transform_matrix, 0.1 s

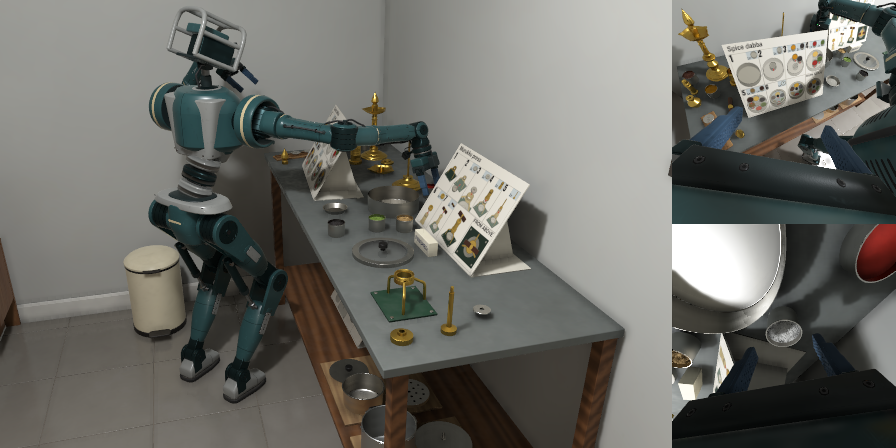R 355 -731 884, -2 -34 -94, 100 -6 -1, 77. L 325 76 1169, 22 -75 -62, -97 -21 -9, 110. Base. Camera -1503 -1572 1621, 76 51 -40, 56 -83 0
right matrix: 0.051 0.998 -0.024 0.355 0.937 -0.057 -0.344 -0.731 -0.345 -0.005 -0.939 0.884; gripper: 0.077
left matrix: 0.060 -0.974 0.217 0.325 -0.627 -0.206 -0.752 0.076 0.777 -0.091 -0.623 1.169; gripper: 0.110
base: 0.000 0.000 0.000

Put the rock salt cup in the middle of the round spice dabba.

right matrix: -0.049 0.999 0.007 0.357 0.928 0.048 -0.368 -0.735 -0.368 -0.012 -0.930 0.881
left matrix: 0.060 -0.974 0.217 0.326 -0.627 -0.206 -0.752 0.076 0.777 -0.091 -0.623 1.169
